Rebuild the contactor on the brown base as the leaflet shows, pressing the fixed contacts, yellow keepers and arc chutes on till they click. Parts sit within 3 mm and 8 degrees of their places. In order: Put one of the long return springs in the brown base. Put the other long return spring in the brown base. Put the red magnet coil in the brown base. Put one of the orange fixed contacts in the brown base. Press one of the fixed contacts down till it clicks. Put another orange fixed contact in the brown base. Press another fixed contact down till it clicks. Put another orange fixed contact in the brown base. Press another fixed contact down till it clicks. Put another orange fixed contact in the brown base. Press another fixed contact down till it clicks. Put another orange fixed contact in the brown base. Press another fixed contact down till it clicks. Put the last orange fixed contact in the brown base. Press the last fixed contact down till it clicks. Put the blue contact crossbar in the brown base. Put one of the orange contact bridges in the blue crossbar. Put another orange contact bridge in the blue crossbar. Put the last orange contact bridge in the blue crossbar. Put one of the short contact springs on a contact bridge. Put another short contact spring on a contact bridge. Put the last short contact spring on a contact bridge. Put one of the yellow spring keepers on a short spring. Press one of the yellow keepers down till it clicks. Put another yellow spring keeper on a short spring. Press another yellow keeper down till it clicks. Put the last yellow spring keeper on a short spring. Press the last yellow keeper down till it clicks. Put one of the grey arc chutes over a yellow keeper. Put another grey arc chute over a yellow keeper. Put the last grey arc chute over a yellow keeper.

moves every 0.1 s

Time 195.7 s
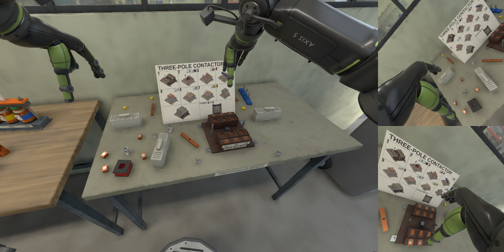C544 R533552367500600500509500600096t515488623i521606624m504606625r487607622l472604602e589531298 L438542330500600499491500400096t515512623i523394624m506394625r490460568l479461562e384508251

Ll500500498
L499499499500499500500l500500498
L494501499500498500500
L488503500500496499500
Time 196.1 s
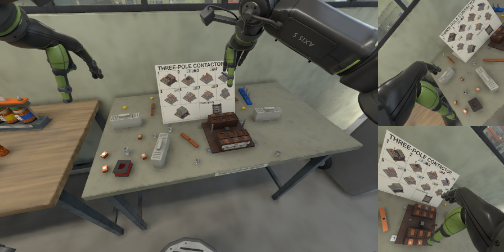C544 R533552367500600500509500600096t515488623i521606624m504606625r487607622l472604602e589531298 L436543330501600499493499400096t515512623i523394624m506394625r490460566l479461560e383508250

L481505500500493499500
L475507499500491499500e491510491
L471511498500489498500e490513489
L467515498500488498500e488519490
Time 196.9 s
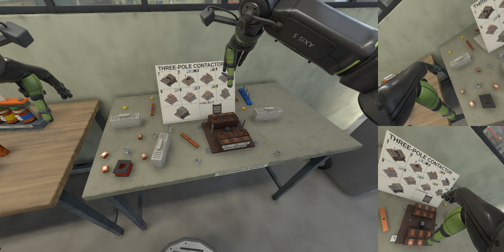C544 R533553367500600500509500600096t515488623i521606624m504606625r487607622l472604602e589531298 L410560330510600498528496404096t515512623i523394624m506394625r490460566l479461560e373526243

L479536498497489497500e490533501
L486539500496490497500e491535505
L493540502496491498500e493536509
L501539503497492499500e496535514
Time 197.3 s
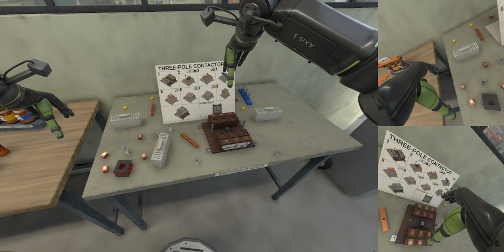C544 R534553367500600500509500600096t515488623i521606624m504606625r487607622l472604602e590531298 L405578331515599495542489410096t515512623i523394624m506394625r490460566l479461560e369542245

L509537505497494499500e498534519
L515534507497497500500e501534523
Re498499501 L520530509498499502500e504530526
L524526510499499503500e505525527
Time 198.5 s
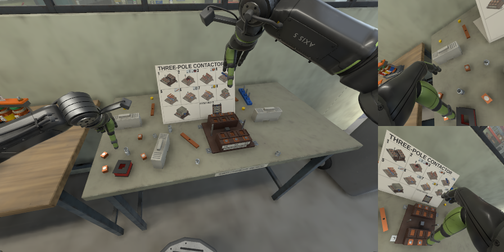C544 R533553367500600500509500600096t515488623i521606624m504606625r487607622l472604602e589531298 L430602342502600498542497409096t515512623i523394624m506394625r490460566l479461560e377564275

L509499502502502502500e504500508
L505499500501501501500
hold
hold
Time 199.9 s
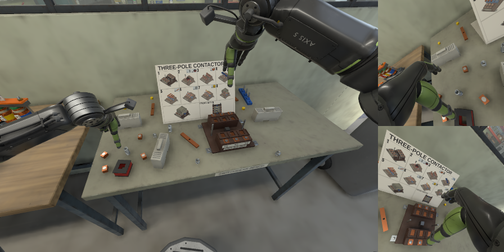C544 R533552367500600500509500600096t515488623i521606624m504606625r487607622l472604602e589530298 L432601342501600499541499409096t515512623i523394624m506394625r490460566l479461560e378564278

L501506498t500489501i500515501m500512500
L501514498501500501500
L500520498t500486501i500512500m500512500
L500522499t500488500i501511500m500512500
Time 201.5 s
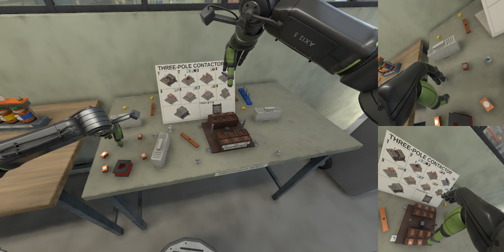C544 R533552367500600500509500600096t515488623i521606624m504606625r487607622l472604602e589530298 L429613346500600499548499412031t515476625i524430625m506430625r490459566l479461559e379568278

L481496523500485500500
L485499518500488501500
L491501511501493501500
L496501503501497501500
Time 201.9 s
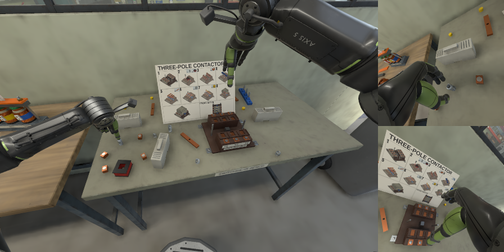C544 R533552367500600500509500600096t515488623i521606624m504606625r487607622l472604602e589530297 L422613354500600499563500422032t515477625i524429625m506429625r490459566l479461559e382569282

hold
L501499499500500500500
hold
L501500500t500499500
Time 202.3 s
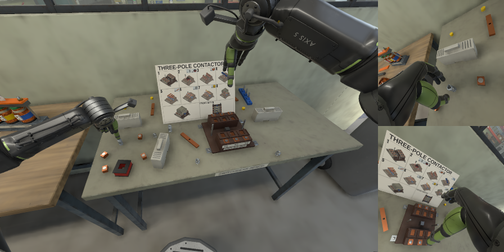C544 R533552367500600500509500600096t515488623i521606624m504606625r487607622l472604602e589530298 L422613354500600499563500423032t515477625i524429625m506429625r490459566l479461559e382570282

L499507502t500494499i500503500m500502500r500500499
L497515503t500498500i500502500r500501500
L497519502t500493498i500503499m500503499r500500499e501502500
L498518501t500502500i500501500m500501500r500500501l500500501
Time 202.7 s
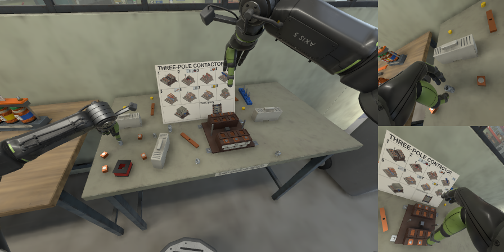C544 R533552367500600500509500600096t515488623i521606624m504606625r487607622l472604602e589530297 L421620356500600499563499422026t515472624i524432625m506432625r490460566l479461559e382571282

L499514500
L501510499i500499501
Li500499500
hold
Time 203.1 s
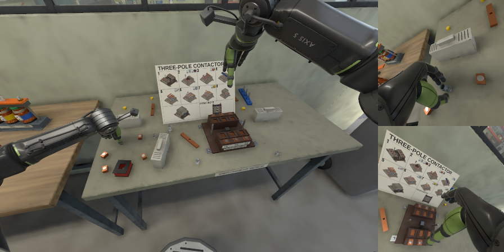C544 R533553367500600500509500600096t515488623i521606624m504606625r487607622l472604602e589531297 L420625356500600499563500422028t515475624i524432626m506432625r490460567l478461560e382572281

L501498499
hold
Lt500496500i500505500m500504500
hold
L502498499t500496500i500505500m500504500
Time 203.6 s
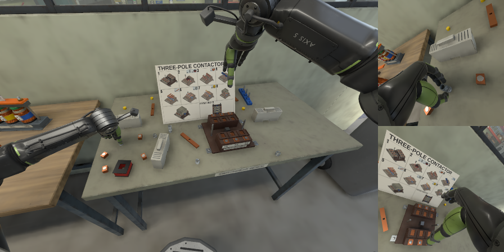C544 R533553367500600500509500600096t515488623i521606624m504606625r487607622l472604602e589531297 L420625356500600499563500422021t515471624i524436625m506435625r490460567l478461560e382572281

Lt500496500i500505500m500504500
Li500505500m500504500
Lt500497500i500505500m500504500
Lt500496500i500506500m500504500
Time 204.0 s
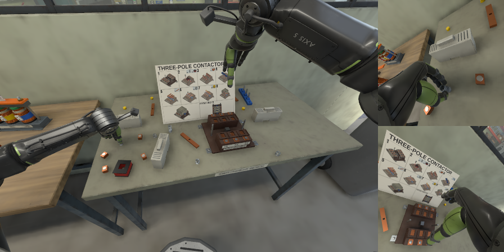C544 R533553367500600500509500600096t515488623i521606624m504606625r487607622l472604602e589531297 L421624356500600499563500422013t515469624i524441626m506440625r490460567l478461560e382572282

Lt500501500i500501500m500505500
Lt500498499i499502499m500501499r500500499
Lt501493498i499503499m500501499r500500497l501499498
Lt500494498i500502499m500500499
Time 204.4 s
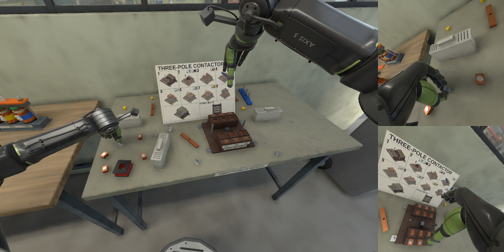C544 R533553367500600500509500600096t515488623i521606624m504606625r487607622l472604602e589531297 L421624356500600499563500422012t515468624i524442626m506441625r490460565l479461559e382572282

Lt500495499r500500497l501500497
Lt500497499r500500497l500500498
L502497499m500502499l500500498
L510491502500504500500r500499498l500499498
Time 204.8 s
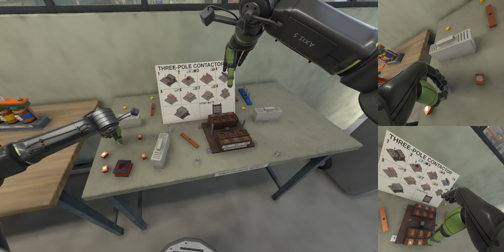C544 R533553367500600500509500600096t515488623i521606624m504606625r487607622l472604602e589531297 L421624356500600499563500422012t515468624i524442625m506440625r490460562l479460556e382572282

L521483505500509500500
L537481510500515500500
L550483514500521500500
L556483515500523500500
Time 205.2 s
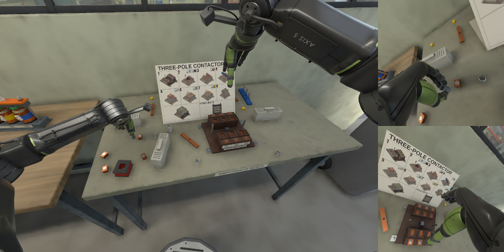C544 R533553367500600500509500600096t515488623i521606624m504606625r487607622l472604602e589531297 L439617362500600499540499408012t515468624i524442625m506440625r490459561l479460555e388573289

L557483515500524500500e525498527
L557484514500524500500e526496526
L557484512501524500500
L557485509501524500500t500495499i499503499r500500499
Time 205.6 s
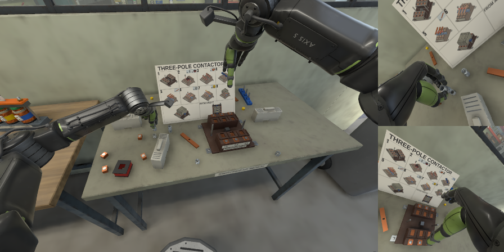C544 R533553367500600500509500600096t515488623i521606624m504606625r487607622l472604602e589531297 L464610368499600499504500400011t515468624i524442625m506440625r490459561l479460555e399572300

L559485507500524499500t500496499i499502499l500500499
L559486505500524499500
L559487502500524500500t500495499i499503499m500503499r500499499e534495519
L559488499501524500500e535492518
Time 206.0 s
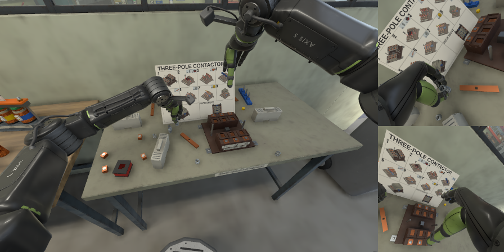C544 R533553366500600500509500600096t515488623i521606624m504606625r487607622l472604602e589530297 L490604370499600499467499406011t515468624i524442625m506441625r490458559l478460554e414570310

L559489497501524499500r500499499l500500499
L558489496500524499500
L558489495500523499500
L555491494500522499500
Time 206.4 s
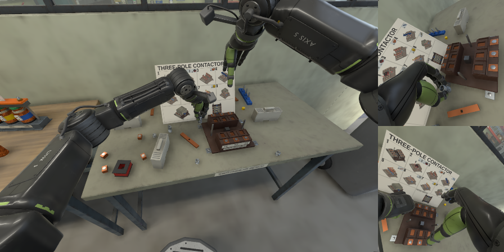C544 R533552366500600500509500600096t515488623i521606624m504606625r487607622l472604602e589530297 L516600368499600499435499424011t515468624i524442625m506441625r490458559l478460553e432567316

L548492495500520500500
L534499496501514500500
L518506497501507499500
L506506498
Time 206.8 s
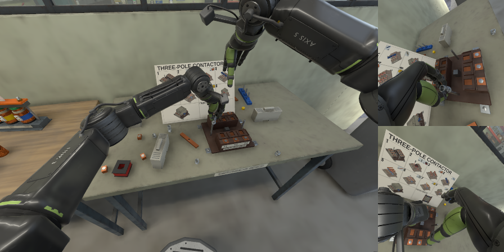C544 R533552366500600500509500600096t515488623i521606624m504606625r487607622l472604602e588530297 L529601367499600500423499437011t515468624i524442625m506441625r490458559l478460553e444567317

Lt500497500i500502500m500501500
Ll501500501
Lt500496499r500501501
Lm500502499
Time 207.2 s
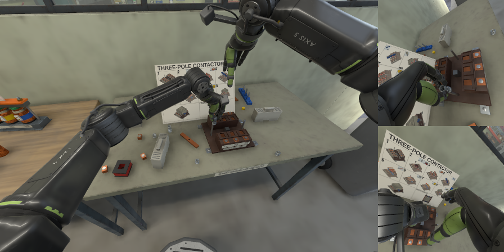C544 R533552366500600500509500600096t515488623i521606624m504606625r487607622l472604602e589530297 L530601367499600500423499436011t515468624i524442626m506440625r490458559l479460554e445567317

hold
L498499499
L497499499
L498499499500501500500
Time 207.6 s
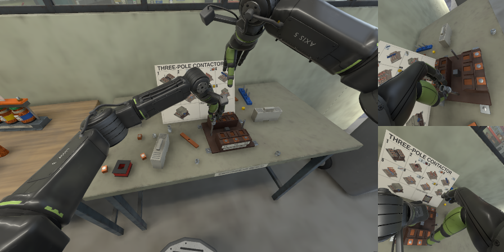C544 R533552366500600500509500600096t515488623i521606624m504606625r487607622l472604602e589530297 L529601367499600500423499436011t515468624i524442626m506440625r490459560l479460554e444567317

hold
hold
L499497500
hold
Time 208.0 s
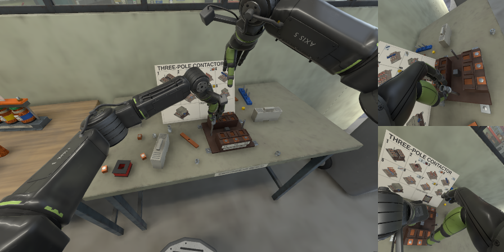C544 R533552366500600500509500600096t515488623i521606624m504606625r487607622l472604602e589530297 L529601368499600500422499437011t515468624i524442626m506440625r490459560l479460554e444567317

L499498500501500501500
L499501499
L499502499
L499503499
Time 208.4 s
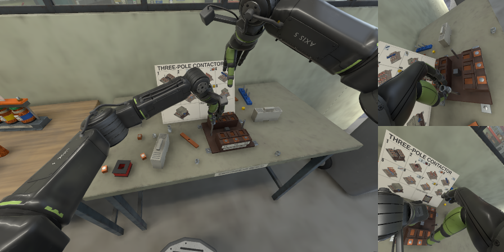C544 R533552366500600500509500600096t515488623i521606624m504606625r487607622l472604602e589530297 L529602368498600501422499437011t515468624i524442626m506440625r490459560l479460554e444567317

L499503499
L499503499e500499500
L499502499
hold
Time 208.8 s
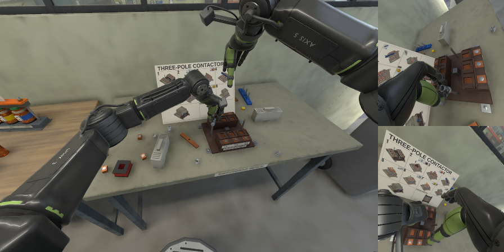C544 R533553366500600500509500600096t515488623i521606624m504606625r487607622l472604602e589530297 L529603368498600501422499437011t515468624i524442626m506440625r490459560l479460554e444568317

hold
hold
L500508499
L500519499
L499528499
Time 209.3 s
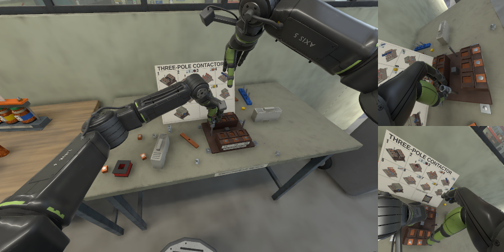C544 R533553366500600500509500600096t515488623i521606624m504606625r487607622l472604602e589530297 L529608368498600500422499437011t515468624i524442626m506440625r490459560l479460554e444570317

L499530499
L499526499
L500519499
L499513498
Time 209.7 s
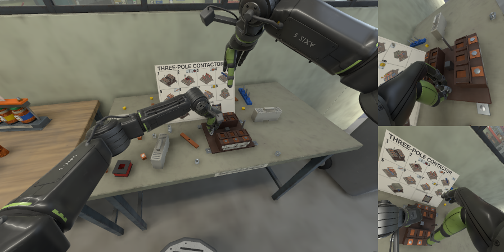C544 R533553366500600500509500600096t515488623i521606624m504606625r487607622l472604602e589530297 L529620368498600500422499437011t515468624i524442626m506440625r490459560l479460554e444576315

L499507499
L499502499
hold
hold
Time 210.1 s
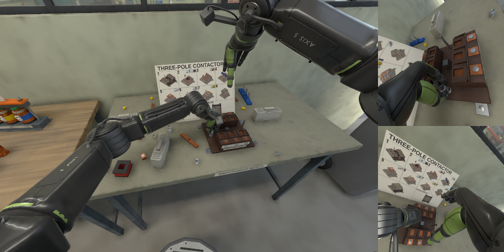C544 R533553366500600500509500600096t515488623i521606624m504606625r487607622l472604602e589530297 L529622368498600501422499437011t515467624i524442626m506440625r490459560l479460554e444577315

hold
Lt500498500i500501500m500501500
Lt500501500i500501500m500501500
Lt500502500i500498500m500498500
Lt500504500i500495500m500495500
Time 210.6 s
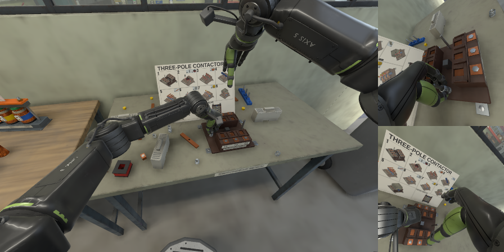C544 R533553366500600500509500600096t515488623i521606624m504606625r487607622l472604602e589530297 L529622368498600501422499437014t515469624i524441626m506439625r490459560l479460554e444577315

Lt500509500i500488500m500490500r500500502l500500501
L500498499t500506500r500501503l500500502
Lt500503500m500496500r500502503
Li499499499r500501503l500500502
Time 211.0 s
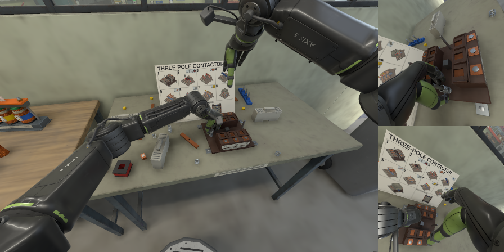C544 R533553366500600500509500600096t515488623i521606624m504606625r487607622l472604602e589530297 L529621368498600501422499437030t515476624i524430626m506431625r491460563l479460556e444577315

hold
L499498499r500500502l500500502
L499491499
L499480499r500500502
L495470495l500501502e494485504
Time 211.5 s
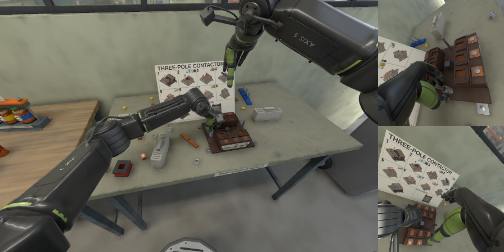C544 R533553366500600500509500600096t515488623i521606624m504606625r487607622l472604602e589530297 L529617368498600501422499437030t515476624i523431625m506431625r491460565l478460558e444575315

L486464488e482483503
L475468479
L464479472
L458488467499500500500
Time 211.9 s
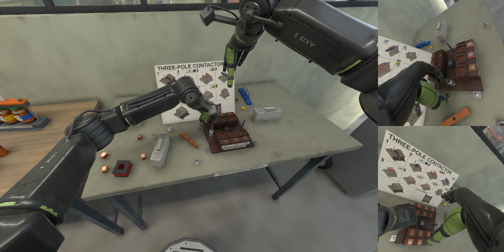C544 R533553366500600500509500600096t515488623i521606624m504606625r487607622l472604602e589530297 L519605360498600501422500437030t515476624i523431625m506431625r491460566l478461560e431571315

L455491465
L456494465499500500500
L457496465
L456497465e455497476
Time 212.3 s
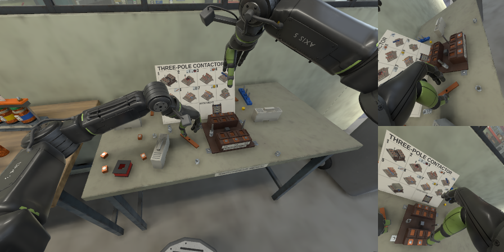C544 R533553366500600500509500600096t515488623i521606624m504606625r487607622l472604602e589531297 L499602345499600501423500437030t515476624i523431625m506431625r491460566l478461560e410572307

L456498465e455495472
L461499468
L471500475
L482500485
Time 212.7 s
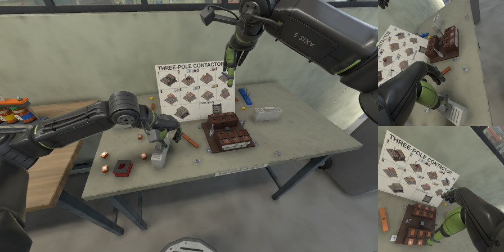C544 R533552367500600500509500600096t515488623i521606624m504606625r487607622l472604602e589530298 L483601332499600501423500437030t515476624i523431625m506431625r491460566l478461560e393570296

L493500493499500500500
hold
hold
hold
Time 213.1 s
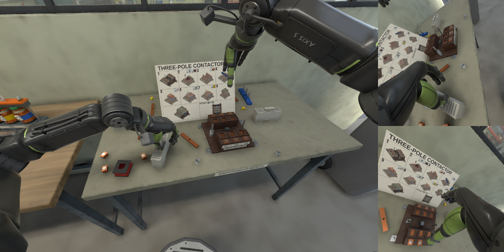C544 R533553367500600500509500600096t515488623i521606624m504606625r487607622l472604602e589530297 L481602331499600500423499437030t515476624i523431625m506431625r491460566l478461560e391569294

hold
hold
L501499499
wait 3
B506498501
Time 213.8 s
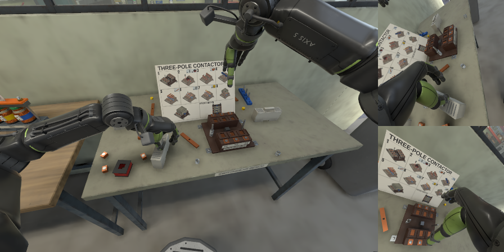C544 R533552367500600500509500600096t515488623i521606624m504606625r487607622l472604602e589530298 L481602331499600500423499437030t515476624i523431625m506431625r491460566l478461560e391569294

B516496503
B526493506
B535490508
B543488509
